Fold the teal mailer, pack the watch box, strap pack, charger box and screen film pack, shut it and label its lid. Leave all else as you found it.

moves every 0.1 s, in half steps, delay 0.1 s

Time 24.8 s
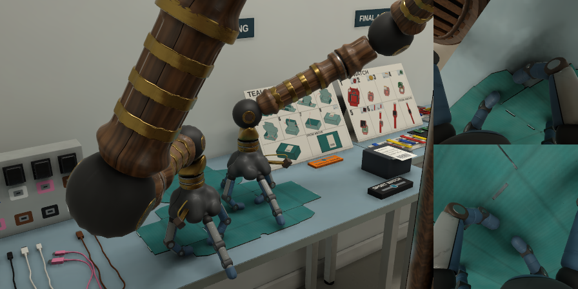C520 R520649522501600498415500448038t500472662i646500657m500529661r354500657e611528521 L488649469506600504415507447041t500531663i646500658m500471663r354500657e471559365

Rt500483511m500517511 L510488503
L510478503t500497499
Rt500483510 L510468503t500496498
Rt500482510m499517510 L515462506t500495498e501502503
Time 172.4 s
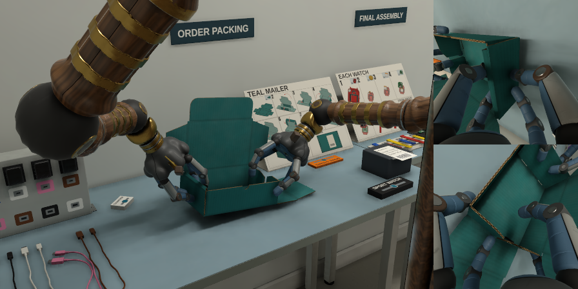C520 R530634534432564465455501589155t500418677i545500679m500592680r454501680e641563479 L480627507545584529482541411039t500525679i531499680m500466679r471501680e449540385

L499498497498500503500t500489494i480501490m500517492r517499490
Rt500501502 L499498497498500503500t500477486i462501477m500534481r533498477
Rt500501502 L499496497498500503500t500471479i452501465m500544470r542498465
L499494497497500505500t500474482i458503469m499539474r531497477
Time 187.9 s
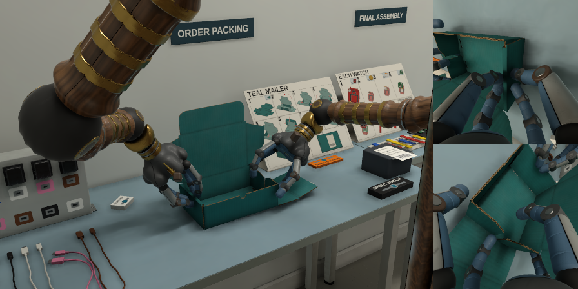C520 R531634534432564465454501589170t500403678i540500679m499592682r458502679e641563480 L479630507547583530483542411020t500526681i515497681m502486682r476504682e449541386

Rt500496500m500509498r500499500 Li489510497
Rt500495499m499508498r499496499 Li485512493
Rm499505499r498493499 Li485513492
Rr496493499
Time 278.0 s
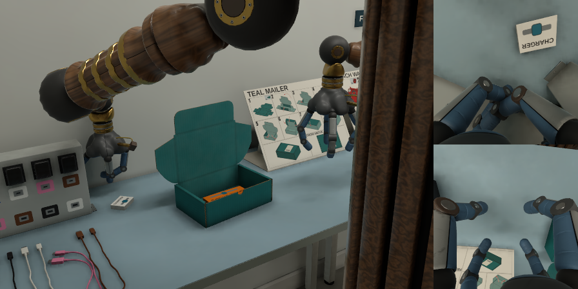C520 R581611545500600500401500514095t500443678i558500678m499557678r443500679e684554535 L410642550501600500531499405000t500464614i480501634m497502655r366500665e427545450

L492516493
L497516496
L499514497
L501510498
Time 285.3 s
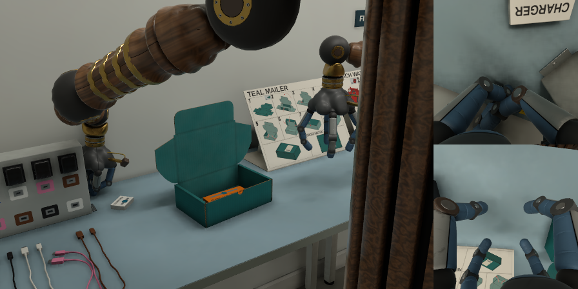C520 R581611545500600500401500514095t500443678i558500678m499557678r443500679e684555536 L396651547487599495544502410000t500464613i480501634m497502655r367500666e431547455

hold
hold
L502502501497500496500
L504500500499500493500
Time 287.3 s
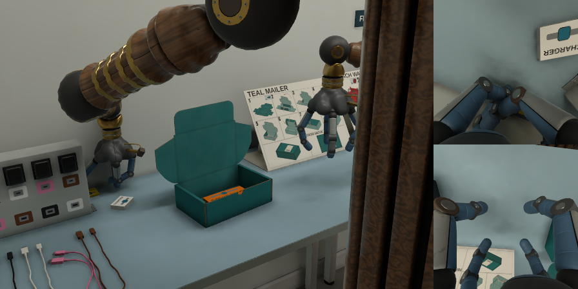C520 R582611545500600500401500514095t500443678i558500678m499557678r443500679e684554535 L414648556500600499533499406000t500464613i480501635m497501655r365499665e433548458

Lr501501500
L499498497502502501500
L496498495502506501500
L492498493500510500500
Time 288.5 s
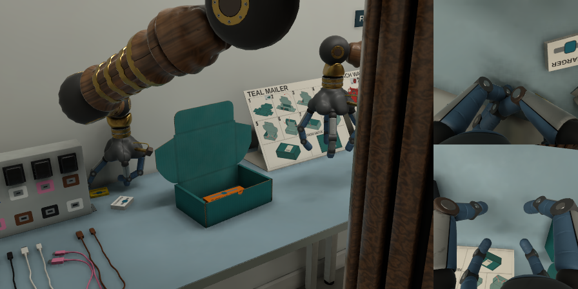C520 R582611545500600500401500514095t500443678i558500678m499557678r443500679e684554535 L423648558501600500526500403000t500463613i480501634m497502655r366500665e434549457

L547492510502500497500
L552494509501500494500
L554492510501500494500
L551492510501500494500i494499486
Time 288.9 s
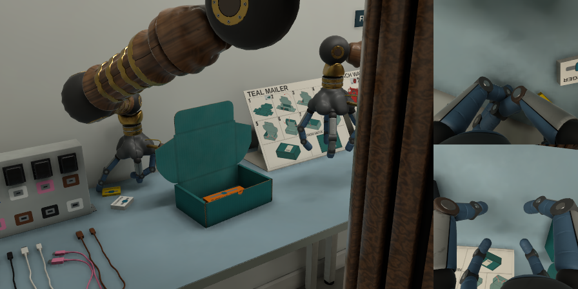C520 R582611545500600500401500514095t500443678i558500678m499557678r443500679e684554535 L435646561505600501526500403000t500463613i480501634m497502655r366500665e435549459

L534494505
hold
hold
hold
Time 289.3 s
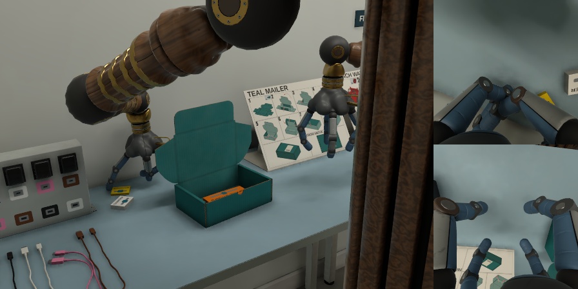C520 R582611545500600500401500514095t500443678i558500678m499557678r443500679e684554535 L440646562506600501526500403000t500463613i480501634m497501655r366500665e436550459

hold
hold
L510498499501498498500
L518496501502496497500
L527492501502496497500
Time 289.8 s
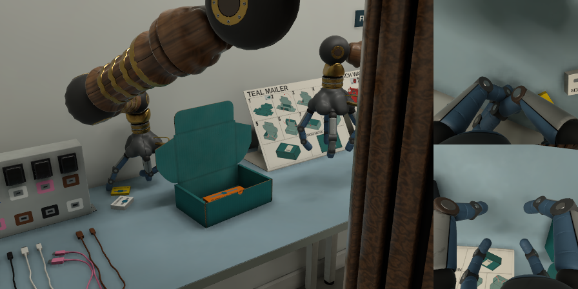C520 R582611545500600500401500514095t500443678i558500678m499557678r443500679e684554535 L441646562507600502526500404000t500464613i480501633m497502655r366500665e436550459

L531490501503494495500e503502506
L539490503502492492500e504500505
L542490503502492492500
L542490503502494492500
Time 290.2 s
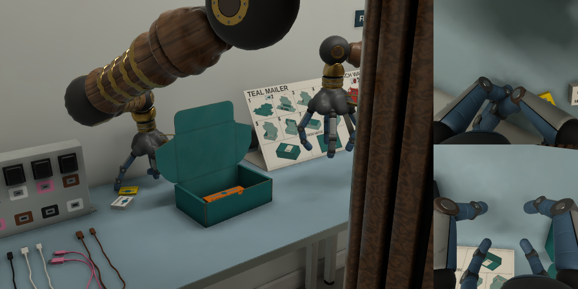C520 R582611545500600500401500514095t500443678i558500678m499557678r443500679e684554535 L447644564511599503531500405000t500463613i480501634m497501655r366500665e436550459

L536492502502494492500
L530492500503494495500
L523492499502496497500
L512484500
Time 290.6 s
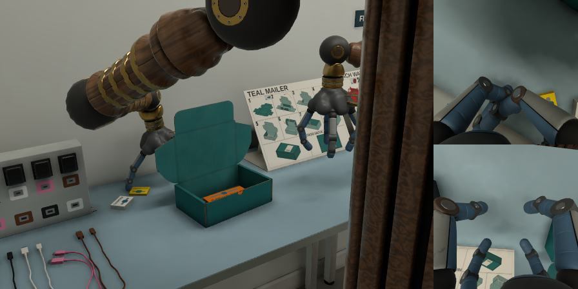C520 R582611545500600500401500514095t500443678i558500678m499557678r443500679e684554535 L456642565515599506536500407000t500463613i480501633m497502655r366500665e436553458

L501474498
L491466495500502500500
L484462491499504502500e489476503
L469458483498512508500e483466502
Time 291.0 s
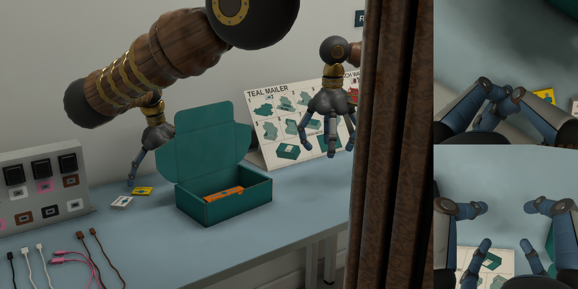C520 R582611545500600500401500514095t500443678i558500678m499557678r443500679e684554535 L456637565515599506535500406000t500463613i480501634m497501655r366500665e434549457

L449458472497518514500e479464497
L443466466496520516500e479470493
L444474464495522513500e481474489
L443484462496522511500e479478484
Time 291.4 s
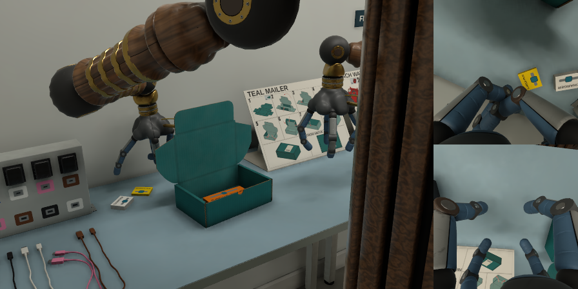C520 R582611545500600500401500514095t500443678i558500678m499557678r443500679e684554535 L447629560507600503525501403000t500463613i480501634m497502655r366500665e430544455

L444488464499520511500
L465492476499512506500
hold
L501498498
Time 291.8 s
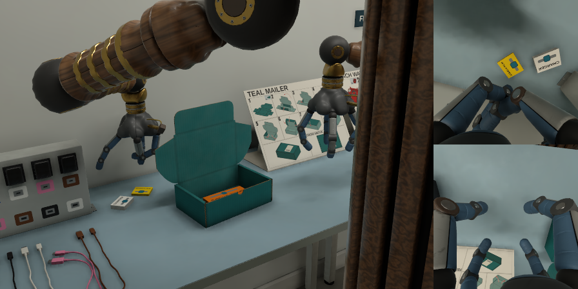C520 R581611545500600500401500514095t500443678i558500678m499557678r443500679e684554535 L436627553500600501511500401000t500463613i480501634m497501655r366500665e425540450

L501500498499500502500
hold
Lt500503509i496499492m503511488
Lt500509522i506499511m503500502r498500499
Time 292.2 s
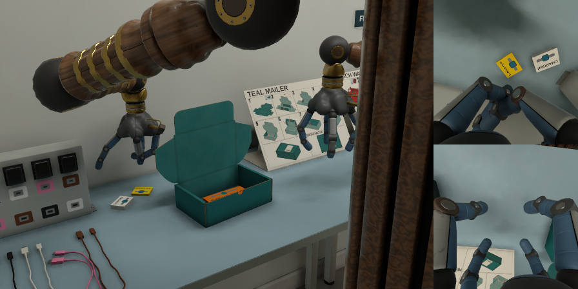C520 R582611545500600500401500514095t500443678i558500678m499557678r443500679e684554535 L436627553500600500511500401000t500464613i480501634m497502655r366500665e425540450

Lt500549560i554499547m503463524r494500497
Lt500605571i630498544m503422529r495500498
Lt500628554i647497516m501409518r492500495
Lt500599512i610499487m500426502r496500497
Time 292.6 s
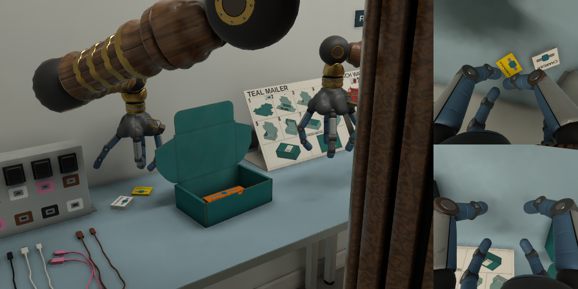C520 R581611545500600500401500514095t500443678i558500678m499557678r443500679e684554535 L436627553500600500511500401059t500532681i557500687m500453683r360500662e425540450

Lt500552493i551500479m500454493r495500496
Lt500522494i518500489
Lt500510497i510500492m500490497
Li510500492
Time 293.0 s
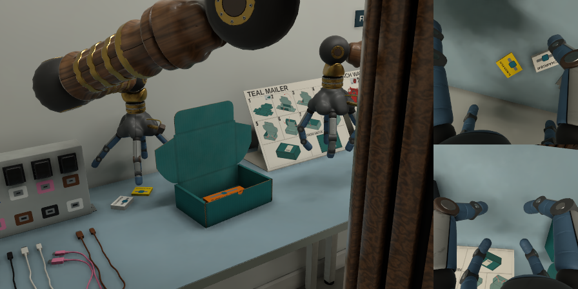C520 R581611545500600500401500514095t500443678i558500678m499557678r443500679e684554535 L436627553500600500511500401195t500608679i636500666m500392679r355500658e425540450

Li508500493
Lt500499500
Lt500489500m500505500
L501500498500502500500t500486500m500511500
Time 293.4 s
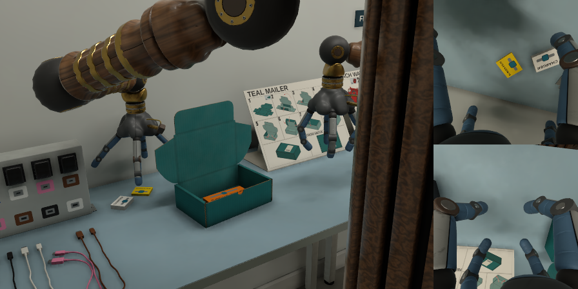C520 R581611545500600500401500514095t500443678i558500678m499557678r443500679e684554535 L436627553500600500511500401195t500610679i643500660m500391679r355500658e425540450

L499502497t500488500m500512500
L499504497500502500500t500492500m500511500
L500502496500502500500t500495500m500511500
L500502496501504498500t500496500m500511500
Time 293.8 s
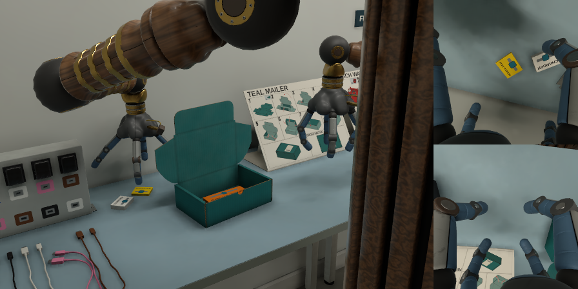C520 R581611545500600500401500514095t500443678i558500678m499557678r443500679e684554535 L436628553500600499509500400170t500595679i643500661m500405679r355500658e425540450

L500502496t500495500m500511500
L499502497500502500500t500493500m500511500
L501502498t500492500m500511500
L501504498500502500500t500492500m500511500
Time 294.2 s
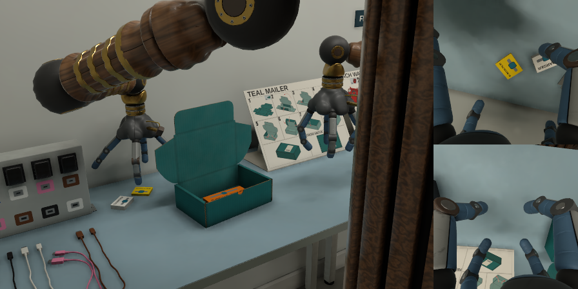C520 R581611545500600500401500514095t500443678i558500678m499557678r443500679e684554535 L436629553500600500507500400150t500588679i643500661m500418679r355500658e425541450

L500504496t500492500m500511500
L500502496502502501500t500492500m500512500
L500502496502504501500t500492500m500512500
L500502496t500492500m500512500
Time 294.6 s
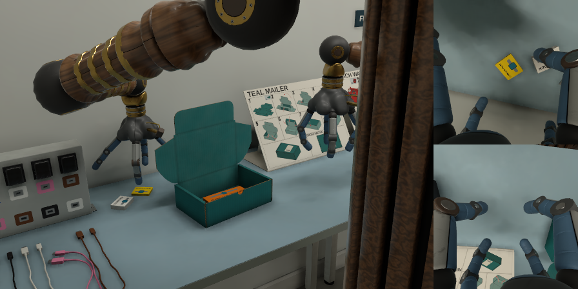C520 R581611545500600500401500514095t500443678i558500678m499557678r443500679e684554535 L436630553500600500505500400126t500578679i643500661m500432679r355500658e425541450

L500502496500502500500t500492500m500512500
L499504497500502500500t500490500m500512500
L499504497500502500500t500488500m500513500
L502502497500502500500t500488500m500513496
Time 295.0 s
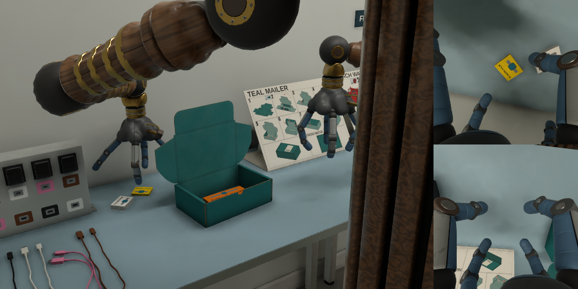C520 R581611545500600500401500514095t500443678i558500678m499557678r443500679e684554535 L436631552500600500504500400101t500567679i643500661m500446679r355500658e425542449

L500502496500502500500t500488500m500512492
L500502496500502500500t500488500m500504498
L499504497500502500500t500487498m500504496
L499504497500504500500t500487493
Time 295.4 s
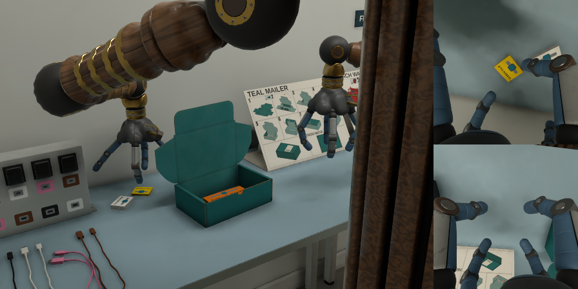C520 R581611545500600500401500514095t500443678i558500678m499557678r443500679e684554535 L436632552500600500502500400072t500549679i643500661m500458675r355500658e426542450

Lt500495498i502500498m500510495r501500501
L500502496500502500500t500498498i503500497m500500498r499500500
L500502496500502500500t500497499m500503498
L500502496500502500500t500487494i500500499m500512494r505500505
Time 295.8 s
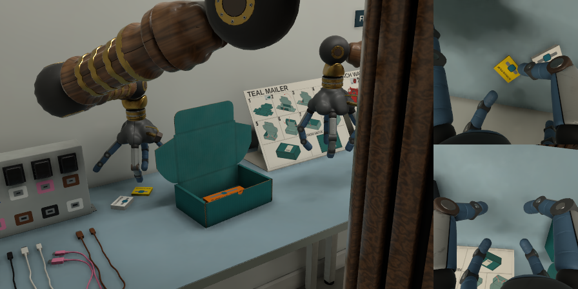C520 R581611545500600500401500514095t500443678i558500678m499557678r443500679e684554535 L436632552500600500500500400060t500543675i642500661m500463670r354500658e426543450

L499502497500502500500t500498498i504500496m500499501r501500500
L501504498500502500500t500497499i502500498m500505498r503500502
L501504498500502500500t500506500i507500494m500491504r497500497
L500502496502504501500t500503499
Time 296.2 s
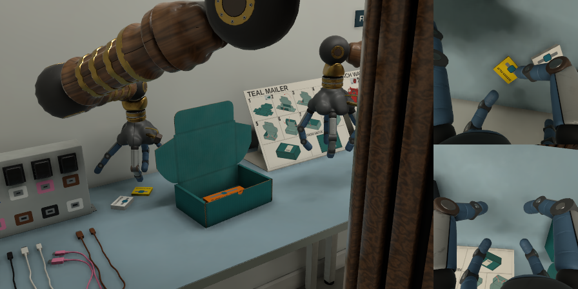C520 R581611545500600500401500514095t500443678i558500678m499557678r443500679e684554535 L436633552500600499498499400050t500537672i640500663m500467669r357500660e426543450

L500502496i505500496m500493502
L500502496500502500500t500500499i503500497
L499502497i501500499
L499502497500502500500
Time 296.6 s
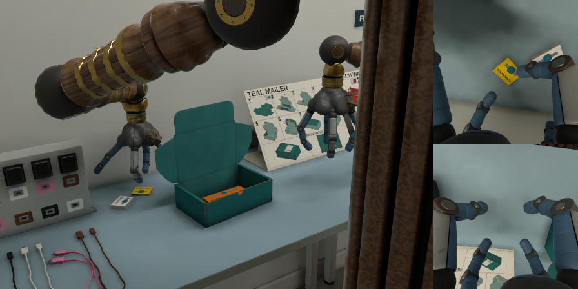C520 R581611545500600500401500514095t500443678i558500678m499557678r443500679e684554535 L436634551500600500496500400059t500539671i646500658m500460671r354500658e426544449

L501502498t500501500
L502502497500502500500
L500502496501504498500
L500502496
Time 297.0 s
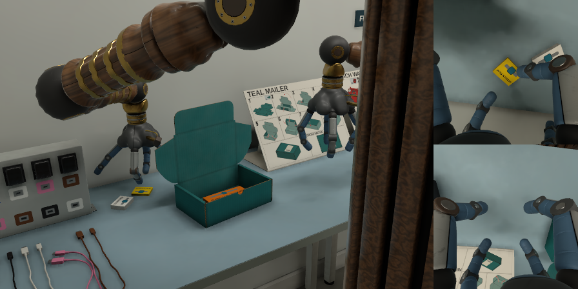C520 R581611545500600500401500514095t500443678i558500678m499557678r443500679e684554535 L437635551500600499495499400060t500540671i646500657m500460671r354500658e426544449

L499502497500502500500
L499504497
L499504497500502500500
L502502497e502496505
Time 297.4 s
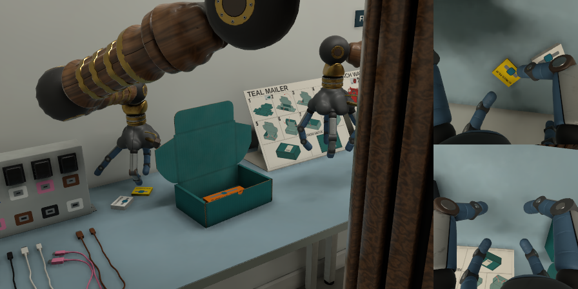C520 R581611545500600500401500514095t500443678i558500678m499557678r443500679e684554535 L436636551500600500493500400060t500540671i646500657m500460671r354500658e426544449

L502502497502502501500
L499502497502504501500
L500514496
L499538497
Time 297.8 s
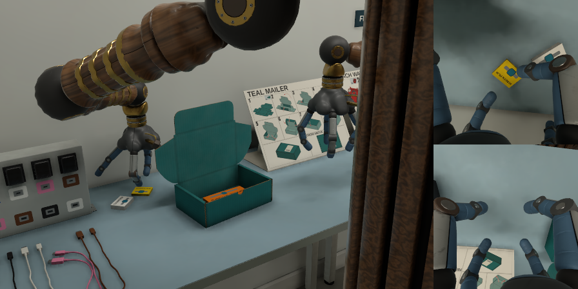C520 R582611545500600500401500514095t500443678i558500678m499557678r443500679e684554535 L436638551500600500491500400060t500540671i646500657m500460671r354500658e426545449

L501552498
L500544496
L499526497500500500500
L499510497
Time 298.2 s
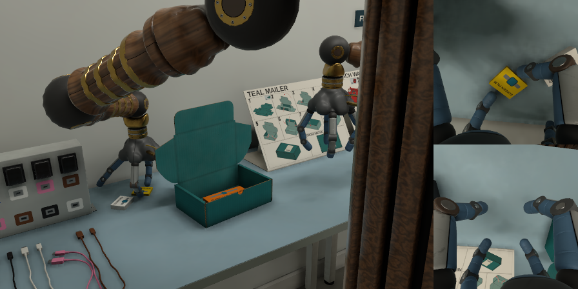C520 R581611545500600500401500514095t500443678i558500678m499557678r443500679e684554535 L436647551500600500491500400060t500540671i646500657m500460671r354500658e429549450

Lt500500501
hold
L501504498m500500501
L501506498t500497497m500506493
L501510498t500495493
L501512498m500505493
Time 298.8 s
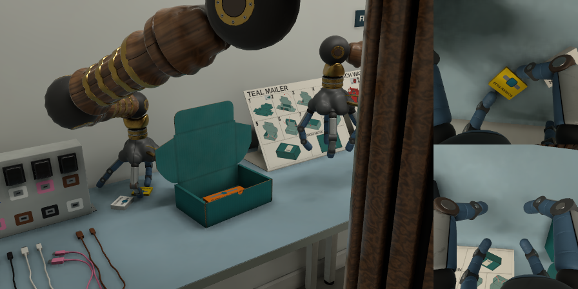C520 R582611545500600500401500514095t500443678i558500678m499557678r443500679e684555536 L436647551500600499491499400055t500538669i646500657m500463668r354500658e430550450

L501508498m500504497
L501504498t500499499m500504499
L501504498
Lt500499502m500501499
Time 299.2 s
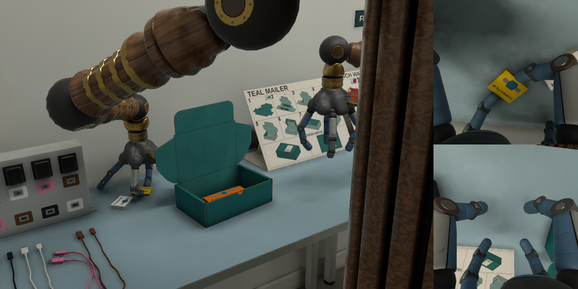C520 R582611545500600500401500514095t500443678i558500678m499557678r443500679e684554535 L436649551500600499491499400047t500534663i646500657m500468663r354500658e430550450

Lt500499503i497500502m500504497r503500503
Lt500497502i493500506m500507496r507500506
L501498498t500496501i492500506m500509496r508500506
L501494498t500496500i492500506m500509496r508500506e500492504
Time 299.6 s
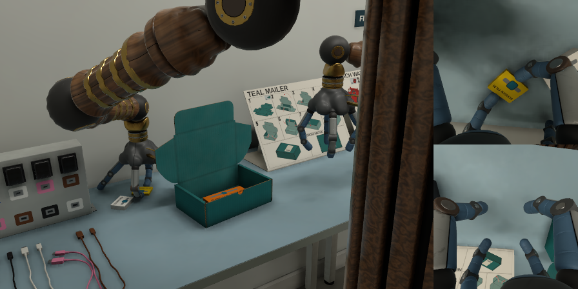C520 R582611545500600500401500514095t500443678i558500678m499557678r443500679e684554535 L436649551500600499491499400046t500534664i643500660m500469662r357500660e430550451

L501488498t500494496i492500506r508500506
L499480497t500493494i492500505m500508497r508500505
L499470497t500492493i492500505m500508498r508500505
L501470498t500492494i492500505m500510497r508500505
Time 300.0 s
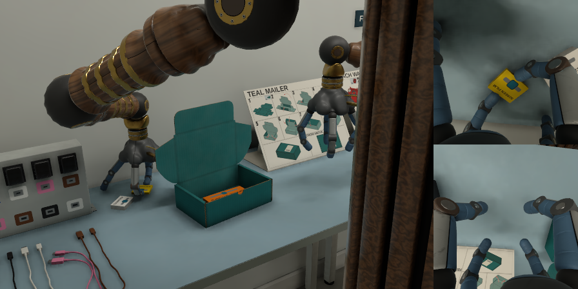C520 R581611545500600500401500514095t500443678i558500678m499557678r443500679e684554535 L436647551500600500491500400044t500534665i634500667m500470662r367500667e429548450

L501482498i492500505m500512495r508500505
Li492500505r508500505
Lt500496498i491500504r509500504
Lt500497499i492500504m500510494r507500504
